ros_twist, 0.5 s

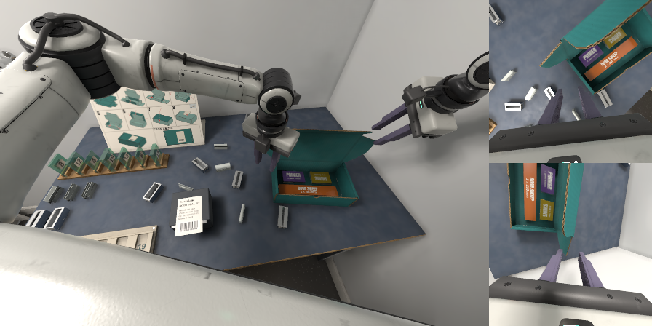R 601 -312 217, 39 5 -92, 91 12 40, 40. L 468 16 151, 15 -2 -99, -37 -93 -4, 40. Base. Head 12 52. Camera 143 16 559, 60 13 -79, 21 -98 0

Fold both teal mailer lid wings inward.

right_twist: {linear: {x: 0.019, y: -0.008, z: -0.006}, angular: {x: -0.10, y: 0.65, z: 0.01}}
right_gripper: {position: 0.040}
left_twist: {linear: {x: 0.042, y: 0.049, z: 0.032}, angular: {x: 0.05, y: 0.10, z: -0.73}}
left_gripper: {position: 0.040}
cmd_vel: {linear: {x: 0.000, y: 0.000}, angular: {z: 0.000}}
head: {pan: 0.00, tilt: 0.00}
